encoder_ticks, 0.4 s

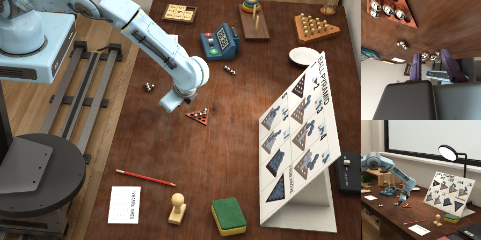R joints 37 65 24 71 -25 83 -12, 599 -179 59, -22 47 -86, -58 -77 -27, 38. Torso joints 503. Base. Camera 756 -1599 1179, -8 76 -64, 99 12 2
2467,2787,2319,2850,1767,2998,1910,38,503,0,0,2048

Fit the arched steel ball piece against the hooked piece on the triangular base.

2484,2751,2391,2932,1710,2767,1770,0,502,0,0,2048
